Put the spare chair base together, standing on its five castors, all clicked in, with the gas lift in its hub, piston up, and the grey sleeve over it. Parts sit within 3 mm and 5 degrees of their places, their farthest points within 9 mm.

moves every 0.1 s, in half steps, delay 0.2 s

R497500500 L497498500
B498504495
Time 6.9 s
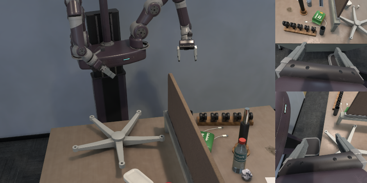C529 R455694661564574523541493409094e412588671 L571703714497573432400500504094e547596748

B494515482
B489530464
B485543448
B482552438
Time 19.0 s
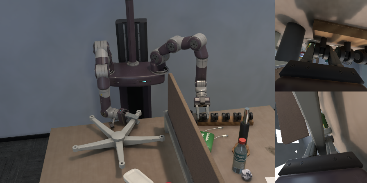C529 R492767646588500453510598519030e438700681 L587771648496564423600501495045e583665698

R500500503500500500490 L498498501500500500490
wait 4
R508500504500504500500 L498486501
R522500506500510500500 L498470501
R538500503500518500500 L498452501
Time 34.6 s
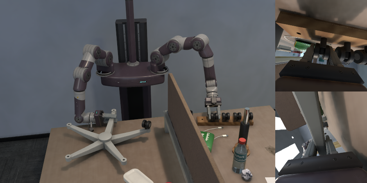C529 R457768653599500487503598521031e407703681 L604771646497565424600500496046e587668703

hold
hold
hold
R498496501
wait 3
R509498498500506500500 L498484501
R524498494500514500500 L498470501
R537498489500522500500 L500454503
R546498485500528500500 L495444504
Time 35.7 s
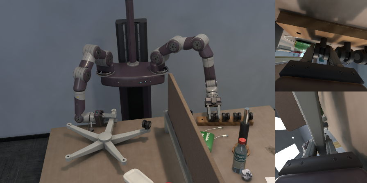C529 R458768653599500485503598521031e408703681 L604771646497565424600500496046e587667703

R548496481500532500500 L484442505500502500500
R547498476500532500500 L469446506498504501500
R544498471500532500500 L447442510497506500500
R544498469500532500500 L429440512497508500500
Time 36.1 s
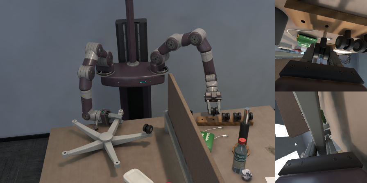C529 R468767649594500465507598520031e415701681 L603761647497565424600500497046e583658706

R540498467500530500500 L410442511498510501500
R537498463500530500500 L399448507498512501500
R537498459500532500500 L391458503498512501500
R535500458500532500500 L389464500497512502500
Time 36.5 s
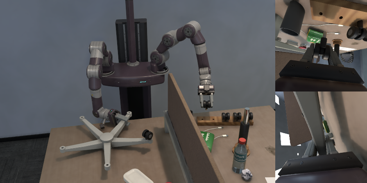C529 R476768643584500446511598518031e428700681 L593750649495564423600500493046e573647708

R531500456498532501500 L388468498497512502500
R529500455500532503500 L386472497498512501500
R526500452501532502500 L385474492497512500500
R525500450501532502500 L384478491496512501500
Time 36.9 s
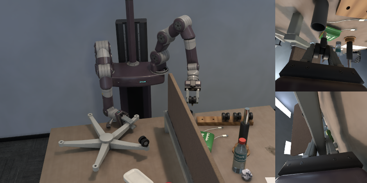C529 R485767633567499426516598514031e444700681 L568741649488563423599500485046e559639709

R521500449501532502500 L385482485497512502500
R517500447501530502500 L386486477497512502500
R513500445501530502500 L390490466498512501500
R511500449501530502500 L393496456498512501500
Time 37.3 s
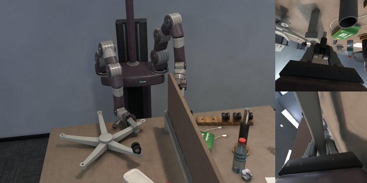C529 R490767622547500412519598510031e458700684 L545737646482562423597500478046e546635709

R508500458501526502500 L400502446497512502500
R505500471500518500500 L408510437497512502500
R502500486500508500500 L417516428497512500500
L422518421497510500500
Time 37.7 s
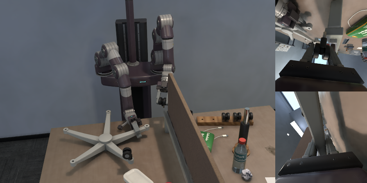C529 R493767611526500403520598505031e467702685 L524736637476561424595500470046e534636703

L429520424498510501500
L437518432497508502500
L455520449496506501500
L470524468497504500500
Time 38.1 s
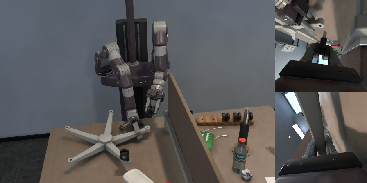C529 R493767609522500402521598505031e468703685 L508741621470560426593500463046e526642692

L485526484
L494524495
L498516501
hold
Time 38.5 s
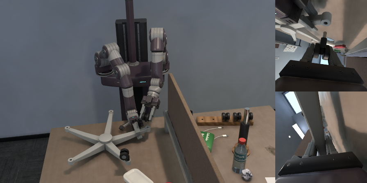C529 R493767609522500402521598504031e468703685 L501745613468559426592500460046e523649685

hold
hold
hold
L498502504501500502500
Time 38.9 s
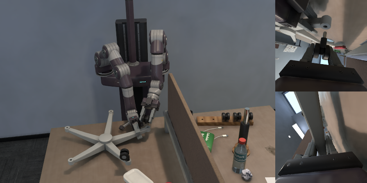C529 R493767609522500403521598504031e468703685 L501748613468559426592500460046e522650684

L498508507502500503500
L498512507
L498514504
L498516501
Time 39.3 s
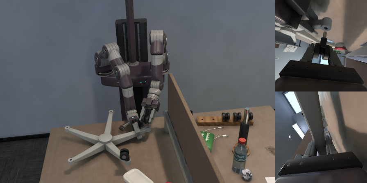C529 R493767609522500403521598504031e468703685 L501750614467559426592502460045e522651683

L498518501
L500516503
L500512503
L500506503
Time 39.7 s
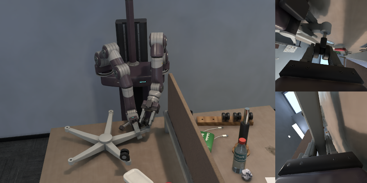C529 R493767609523500403520598504031e468703685 L501753614467559426592501460046e522654681

hold
hold
hold
R500496500 L500504503
R500492500 L498512501
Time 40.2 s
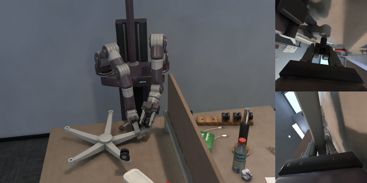C529 R493767609523500403521598504031e468703685 L501755614467559426592502460045e522655680

R500484500 L497518500
R500476500 L497520500
R500472500 L497526500
R503466500 L497528500
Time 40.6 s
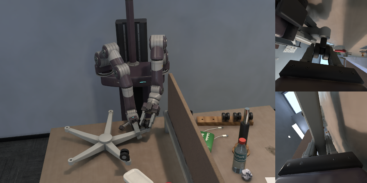C529 R493767609523500403520598505031e468703685 L501756613467559426592502460046e522656679

L498526501
Le502528496
hold
R506462498 L500524503500500497500
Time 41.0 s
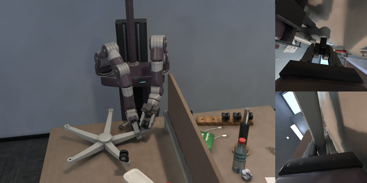C529 R492768609522503403520598507031e468701685 L500757613466559426592502460046e522657679

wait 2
R506466498 L500518503
R506470498 L500512503
R506478498 L499504506
R506488498 L501496507
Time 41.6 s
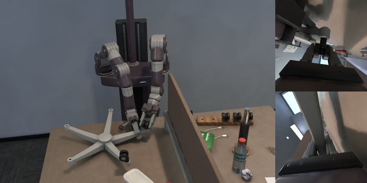C529 R492768609522503403520598507031e468701685 L500757613466558426592503460045e522658679

R504496499 L501492507
R503500498 L501490507
R500502497 L499490506
hold
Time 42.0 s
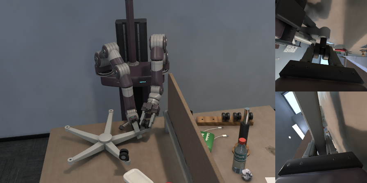C529 R493767610522500403522597505031e468702685 L501756613467558425592501460045e522657680

hold
R500498503500500500500 L500498503500500500500
hold
hold
hold
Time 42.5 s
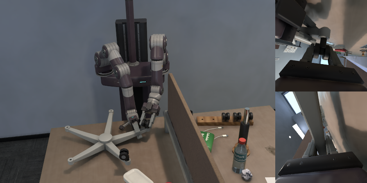C529 R493767610523500403522597505031e468702685 L501756613467558426592501460045e522657680

R498496501500500500519 L498496501500500500510
hold
hold
hold
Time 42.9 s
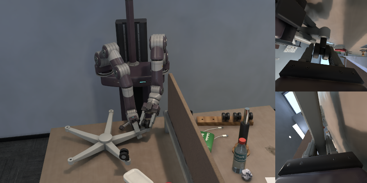C529 R493767609522499403522597504045e468703685 L501756613467558425592501460055e522657680

R500500503
R500500510500500503500 L502490509503500500500
R496502521501498504500 L507478519
R493498543 L513464533503500500500
R489496567500496500500 L519456544
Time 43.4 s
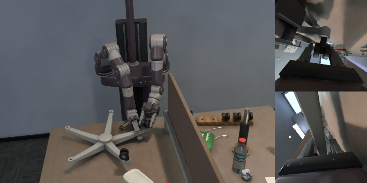C529 R493767610522500403521598505050e468702685 L501756614467558426592501460055e522656680

R488492570 L530452552500498500500
R490490556 L540454558500496500500
R494476535 L555458561502494499500
R496458518 L567462567502494499500
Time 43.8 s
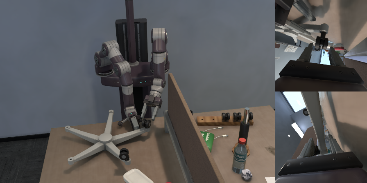C529 R491767621525500403520598506050e469700689 L505747622467559426592502460055e525648688

R495436509 L574462569502492499500
R493420508 L578462571502492499500
R486422511500494500500 L579464570502492499500
R478436517500486500500 L583468568502490499500e529474574
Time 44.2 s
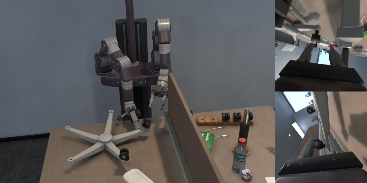C529 R490759626525500403520598506050e469691692 L518739635471560425594502465055e533638701

R468456524497478500500 L588478561503490498500e528482569
R459470532497470500500 L592488558503490498500e530490552
R453484537499464498500 L598502548503490498500e542498528
R452494539500460497500 L602514540502490499500e555508508
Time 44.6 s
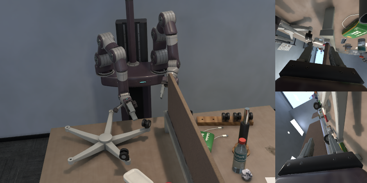C529 R486746630533501406519598507050e461678694 L535733649476561424596502470055e539633715

R452500539499460498500 L603530529502490499500e566520494
R451500541499460498500 L604540521503490498500
R447498539499458498500 L604546513503490498500
R443498537499458498500 L603546509503488498500
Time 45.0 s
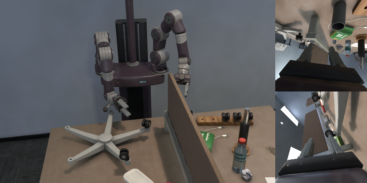C529 R476744637557500418517598512050e442676690 L556735658480561423597501476055e551634718

R437500536499458498500 L603544509502488499500
R434500536500460500500 L605542508502490499500
R430500531500460500500 L606538507503490498500
R425500527500460500500 L609534507503490498500
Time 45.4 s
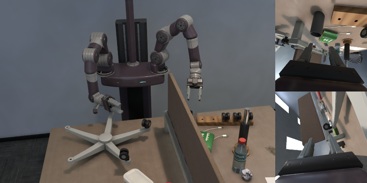C529 R464744645578500437514598516050e420677690 L577745660486563423599501483055e567643716

R420500524499460498500 L609530507502490499500
R420500521499460498500 L609528507500490497500
R433500519500466500500 L605524505500490497500
R453500514501476502500 L596522504503490498500
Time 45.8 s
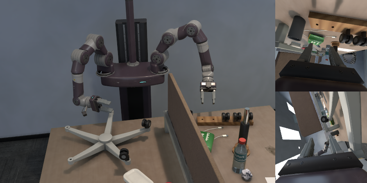C529 R449744651592500461508598519050e404679691 L599752661490564424599501489055e580652717

R473500508500488500500 L575516505502492499500
R488500504 L551510504
L527504502500496497500
hold
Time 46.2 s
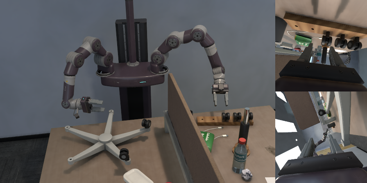C529 R439745653598500478505598521050e397683690 L618757661495565424600501494055e588660718

hold
R500512500500496500500 L500504497
R502528499500494500500 L504510492
R504554499500490500500 L508518481498500501500
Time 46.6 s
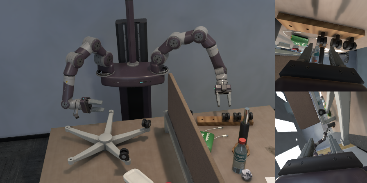C529 R438745653598500478505598521050e397683690 L622758661497565424600500496055e590661718

R506574498500486500500 L511524471
R509578498500484500500 L507530467
R513570497498486501500 L503530465
R522552498498490501500 L500526467
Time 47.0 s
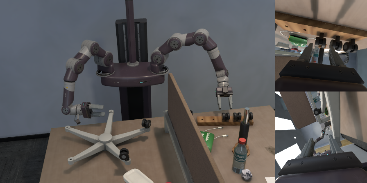C529 R439755653599500486503598521050e397694686 L623762658496565424600501496055e591665715

R532534498500494500500 L501524472
R546516497 L499524473
R554506498 L497520477
R547500499 L498514481
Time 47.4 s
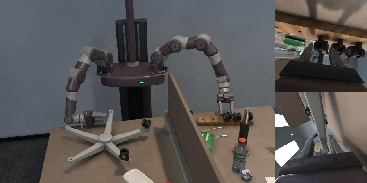C529 R444767652600499494502598521050e399706682 L624768650496565424600500496055e593672710

R533498500 L497512487
R517498499
L499502498
hold
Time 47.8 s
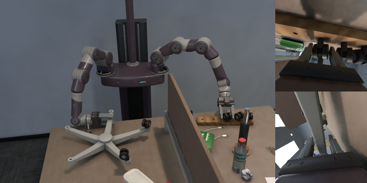C529 R454767651600499494502598521050e405705680 L624772646497565424600500496056e593675707

hold
L495502496
L490500497
L486500495
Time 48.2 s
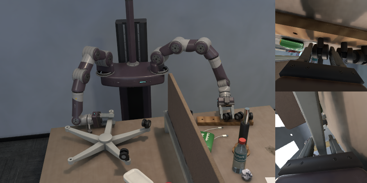C529 R454768651600499494502598521050e406705679 L624772646497565424600500496056e593675707

L485500497
L486500498
hold
hold
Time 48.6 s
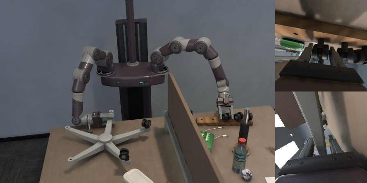C529 R455768651600500494502598521050e406705679 L622772645497565424600500496056e592675707

hold
L500496503
hold
R498498501500500500460 L498498501500500500460
R498498501500500500460 L498498501500500500460
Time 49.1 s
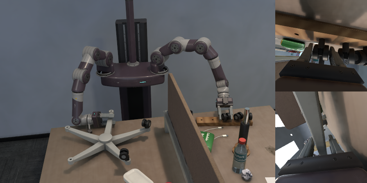C529 R454768651600500494502598521050e406705680 L621772645497565424600500496055e592675706

R498498501500500500460 L498498501500500500490
R498498501500500500490 L498498501500500500490
R498498501500500500490 L498498501500500500490
R498498501500500500490
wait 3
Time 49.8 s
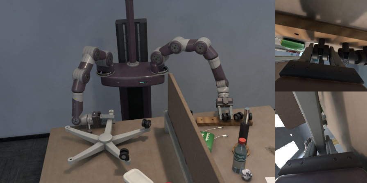C529 R454768651600500494501598521031e406705680 L621772645497565424600500496052e592675706

hold
L498498501500500500510
L498498501500500500504
L498498501500498500500
L501496502500490500500
L503496500499480498500
L504496499499470498500
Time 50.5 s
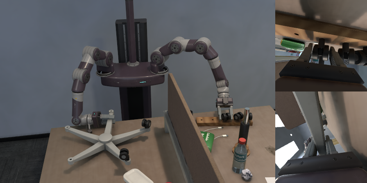C529 R454768651600500494501598521031e406705680 L621772645497565424600501496056e592675706

L503496500500466500500
L503496500500470500500
L502498503500478500500
L501498502500488500500
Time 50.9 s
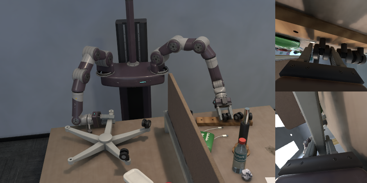C529 R454768651600500494501598521031e406705679 L622772645511565425599500515056e589672705

hold
hold
L498498501500500500460
L498498501500500500460
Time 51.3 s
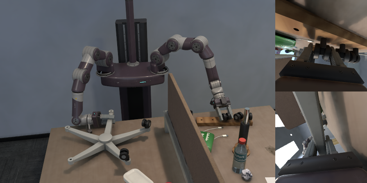C529 R454768651600500494501598521031e406705679 L623772645519565426597500526056e587671704

L498498501500500500490
L500498503500500500490
L500498503500500500490
hold
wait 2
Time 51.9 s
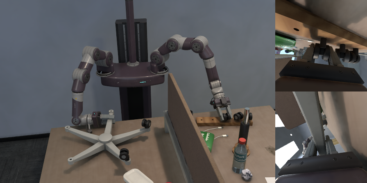C529 R454768651600500494501598521031e406705680 L623772645519565426597500526046e587671704

hold
R511498501500508500500 L498484501
R527498502500516500500 L498470501
R543498500500524500500 L498452501
R552498498500528500500 L494444502
R556498494500532500500 L482446503500504500500
R558498490502534499500 L465454504500506500500
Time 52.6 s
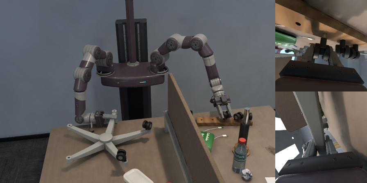C529 R460768651599500483504598520031e409703680 L623767645519565427597500526046e585667704

R556498484502534499500 L442456504497510500500
R553498480502532499500 L418454505497512500500
R549500475500532500500 L401452506497514500500
R547500469500534500500 L391454506498518501500
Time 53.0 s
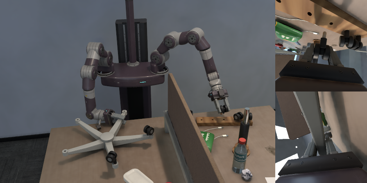C529 R472768647591499459509598519031e420700681 L616757645517565426598500522046e579658707

R543500464500534500500 L388460506498518501500
R542500460501534502500 L385464505498518501500
R537500456501534502500 L384468504497518502500
R533502452501532502500 L382470505497518502500
